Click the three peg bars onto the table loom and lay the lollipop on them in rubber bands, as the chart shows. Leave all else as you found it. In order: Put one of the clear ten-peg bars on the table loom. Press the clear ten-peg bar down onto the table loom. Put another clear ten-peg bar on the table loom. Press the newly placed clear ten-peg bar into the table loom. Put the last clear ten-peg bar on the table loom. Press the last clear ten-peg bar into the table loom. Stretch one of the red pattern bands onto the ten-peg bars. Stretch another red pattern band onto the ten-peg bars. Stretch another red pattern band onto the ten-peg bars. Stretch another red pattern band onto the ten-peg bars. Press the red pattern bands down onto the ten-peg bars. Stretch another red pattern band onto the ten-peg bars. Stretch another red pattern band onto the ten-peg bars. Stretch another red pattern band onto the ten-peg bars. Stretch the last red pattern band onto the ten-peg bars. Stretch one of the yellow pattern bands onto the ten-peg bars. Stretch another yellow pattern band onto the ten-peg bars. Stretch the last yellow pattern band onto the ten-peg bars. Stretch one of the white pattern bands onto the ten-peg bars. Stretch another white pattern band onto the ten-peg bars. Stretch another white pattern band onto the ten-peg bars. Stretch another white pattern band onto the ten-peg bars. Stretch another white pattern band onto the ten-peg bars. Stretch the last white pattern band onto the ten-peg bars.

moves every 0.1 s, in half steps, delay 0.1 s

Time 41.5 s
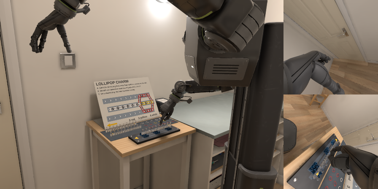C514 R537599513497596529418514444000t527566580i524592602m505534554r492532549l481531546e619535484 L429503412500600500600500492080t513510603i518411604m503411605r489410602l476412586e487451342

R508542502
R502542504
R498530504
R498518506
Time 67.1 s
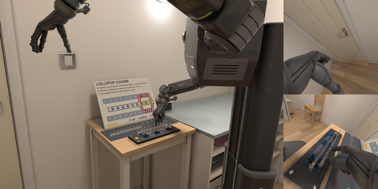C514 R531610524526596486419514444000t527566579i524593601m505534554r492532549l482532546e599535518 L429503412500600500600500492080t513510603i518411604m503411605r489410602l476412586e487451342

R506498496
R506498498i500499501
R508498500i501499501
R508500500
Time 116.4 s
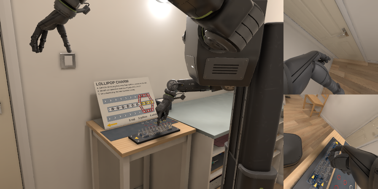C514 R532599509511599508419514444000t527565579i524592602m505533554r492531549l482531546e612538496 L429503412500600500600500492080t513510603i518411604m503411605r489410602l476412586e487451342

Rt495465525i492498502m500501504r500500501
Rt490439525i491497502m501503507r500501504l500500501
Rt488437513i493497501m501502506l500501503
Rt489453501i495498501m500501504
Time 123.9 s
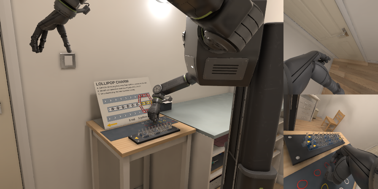C514 R523611534506600496451499413004t515527590i515551591m505536562r492534555l482533550e586532529 L429503412500600500600500492080t513510603i518411604m503411605r489410602l476412586e487451342

hold
hold
R500486504
R498470510
R494452520e498462528
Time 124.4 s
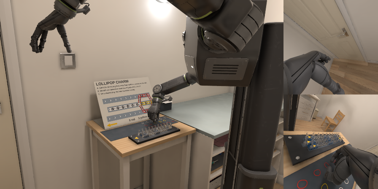C514 R522610534506600496451499413006t514526590i515553591m505536563r492534556l482533551e586532529 L429503412500600500600500492080t513510603i518411604m503411605r489410602l476412586e487451342

R492442524e497452534
R494448522e498456528
R496462516
R498478506
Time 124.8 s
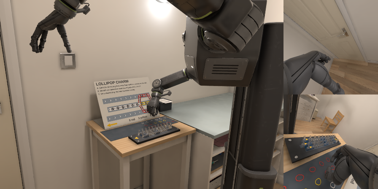C514 R521602538506600496451500413006t514526590i515553591m505536563r492534556l482533551e587525533 L429503412500600500600500492080t513510603i518411604m503411605r489410602l476412586e487451342

hold
hold
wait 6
R508504500500498500500
R514514500
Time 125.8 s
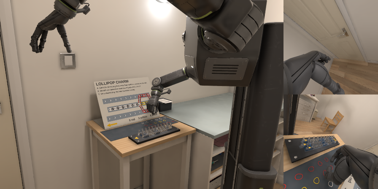C514 R521600539506600496451499413006t514526590i515553591m505536563r492534556l482533551e587523534 L429503412500600500600500492080t513510603i518411604m503411605r489410602l476412586e487451342

R526530502502494500500
R534540501502492500500
R536544503502492500500
R534542501500492500500
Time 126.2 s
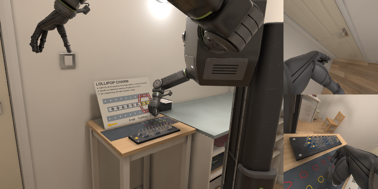C514 R524604539506600497453500412006t514526590i515553591m505536563r492534556l482533551e587525533 L429503412500600500600500492080t513510603i518411604m503411605r489410602l476412586e487451342

R526532502500494500500
R518520500
R510510500
R506502498502498500500
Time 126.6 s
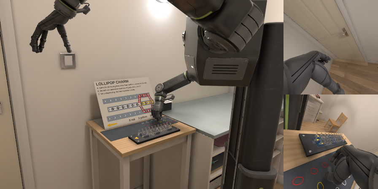C514 R529610540506600497457500410006t514526590i515553591m505536563r492534556l482533551e587528531 L429503412500600500600500492080t513510603i518411604m503411605r489410602l476412586e487451342

hold
R502498498
R500498498500500500500
hold
hold
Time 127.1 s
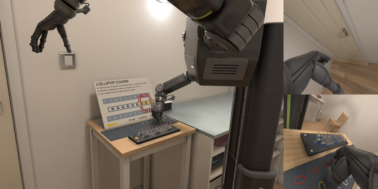C514 R529611540506600497457500410006t514526590i515553591m505536563r492534556l482533551e587528531 L429503412500600500600500492080t513510603i518411604m503411605r489410602l476412586e487451342

R502498498
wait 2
R502508496t500502500i500498500
R502520494t500503499i500498499m500500499r500500499l500500499
R502528492t500502500i500498500m499500500
R502530492
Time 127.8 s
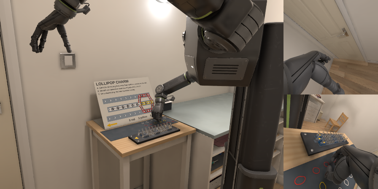C514 R529613539506600497457500410003t514528590i515551591m505536562r492534555l482533550e586529531 L429503412500600500600500492080t513510603i518411604m503411605r489410602l476412586e487451342

R500526494t500502499i500497499m500500499r500500499l501500499
R502522496t500500501i500499500m500501500r500500501l501500500
Rt500500499i500499500
Rt500502499i500497499m500500499r500500499l500500499
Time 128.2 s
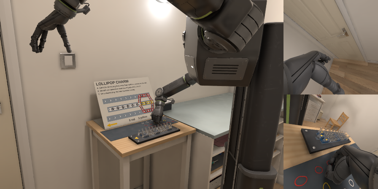C514 R529618539506600497457500410001t515529590i515550591m505537562r492534555l482533549e584532530 L429503412500600500600500492080t513510603i518411604m503411605r489410602l476412586e487451342

Rt501500500i500500501m500500501r499500500l500500501
Rt500502499i500498499m500500499r500500499l500500499
R502500500t500503499i500497499m500500497r500500497l500500498
Rt500500501i500499500m500500501r500500501l500500501
Rt500501500i500497499m501500500r500500499l500500499
Rt500502502i500501501m500500503r500500502l500500502
Rt500503501
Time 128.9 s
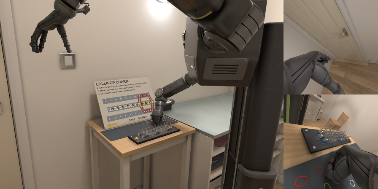C514 R529618539506600497457500410000t515531590i515549591m506536561r492534554l482533549e584532529 L429503412500600500600500492080t513510603i518411604m503411605r489410602l476412586e487451342

Rt500503501
Rt500504500
Rt500504500
Rt500504500
Rt500504500
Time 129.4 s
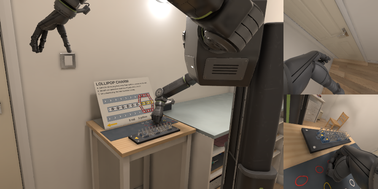C514 R529618539506600497457500410000t515536591i515550591m505536563r492534555l482533550e584532529 L429503412500600500600500492080t513510603i518411604m503411605r489410602l476412586e487451342

Rt500500499
Rt500502498i500497499m500500499r500500499l500500499
Rt500503497i500495498m500500497r500500497l501500498
hold
Ri501496499m500500497l501500498
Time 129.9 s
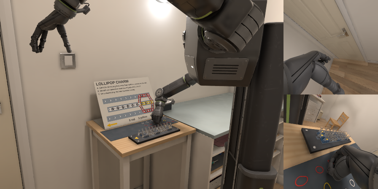C514 R529618539506600497457500410000t515539589i515549591m505537561r492534554l482533549e584532529 L429503412500600500600500492080t513510603i518411604m503411605r489410602l476412586e487451342

Rm500500497r500500498l500500498
Rr500500498
Rt500502499m500500497r500500498l500500498
Rr500500498
R502496498m500500497l501501498
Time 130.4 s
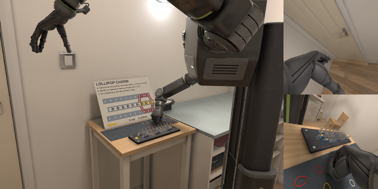C514 R529618539506600497457500410000t515539589i516549591m505537557r492533551l482533546e584532529 L429503412500600500600500492080t513510603i518411604m503411605r489410602l476412586e487451342

R502492498r500501498
R502488496m500501498l500501499
R500484494
R498484488r500501499l500501499
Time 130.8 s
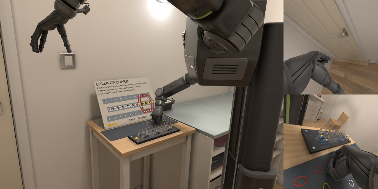C514 R529617539506600497457500410000t515539589i516549591m505537554r492534549l482534544e584532530 L429503412500600500600500492080t513510603i518411604m503411605r489410602l476412586e487451342

R496486486
R494490486
R496492486r499501500
R496498488
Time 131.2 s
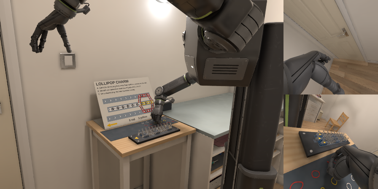C514 R528615537506600497457500410000t515539589i516549591m505538554r492535548l482535544e586531530 L429503412500600500600500492080t513510603i518411604m503411605r489410602l476412586e487451342

R498502492
R500504494
hold
hold
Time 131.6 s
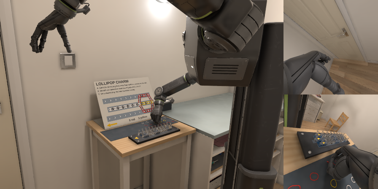C514 R527615536506600497457500410000t515539589i516549591m505538554r491536548l482535544e586531530 L429503412500600500600500492080t513510603i518411604m503411605r489410602l476412586e487451342

R502500498
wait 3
Rt500500499i500497499m500499503r500500501l500500501
Rt500495501i500498500m500500505r500500503l501499504
Rt500493501i500499500m500500505r500499504l501497504
Rt500493501m500501504l501498505
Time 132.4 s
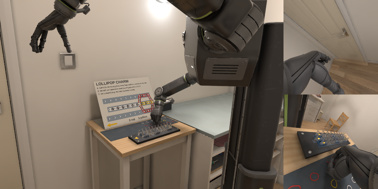C514 R528615536506600497457500410000t515538589i516548591m505537556r491535549l482535545e586531530 L429503412500600500600500492080t513510603i518411604m503411605r489410602l476412586e487451342

Rm500501503
Rt500498500m500500502r500500502l500500502
hold
Rt500501500m500499502r500499503
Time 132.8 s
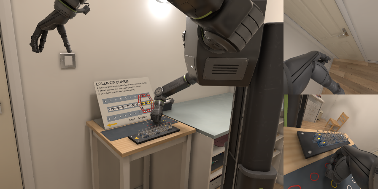C514 R528615536506600497457500410000t515531590i516548592m505538560r491535553l482533549e586531530 L429503412500600500600500492080t513510603i518411604m503411605r489410602l476412586e487451342

Rt499505500i500495500
hold
Rt500504500
Rt500501499i500498499
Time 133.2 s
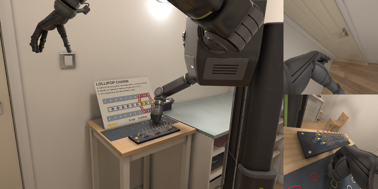C514 R528615536506600497457500410000t514534591i516544592m505537562r491534556l482533550e586531530 L429503412500600500600500492080t513510603i518411604m503411605r489410602l476412586e487451342

Rt501503498i501497498m500500498r500500498l500501499
Rm500500497l500500498
Rr500500497
Rm500500497l500500498
Rr500500498
R502494498r500501498
R502488498l501501499
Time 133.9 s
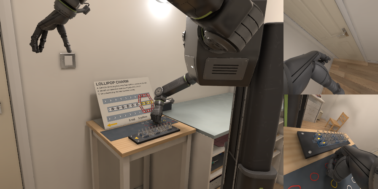C514 R528615536506600497457500410000t514535590i516544592m505537558r492533552l482533547e586531530 L429503412500600500600500492080t513510603i518411604m503411605r489410602l476412586e487451342

R502480498
R502474498e506480512
R500472498
R500472498
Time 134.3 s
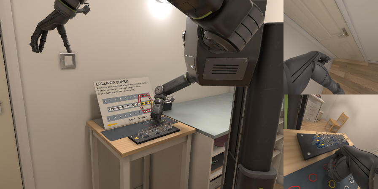C514 R528613536506600497457500410000t514535590i516544592m505537558r492534551l482534546e587529530 L429503412500600500600500492080t513510603i518411604m503411605r489410602l476412586e487451342

R500478498t500502499i500498499
R502486498
R502492498
hold
